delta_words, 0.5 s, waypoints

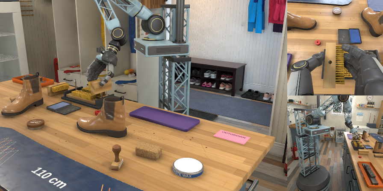R -246 398 1495, -40 77 -50, -78 0 62, 52, tips 0 -40 176, 30 28 178, 0 35 178, -30 36 178. Base. Camera 530, 0 31 95, 100 1 0

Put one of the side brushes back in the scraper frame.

R down 13 away 1 tipaway 0 close 15t500515497i500489496m500493498r500492498 B500500500
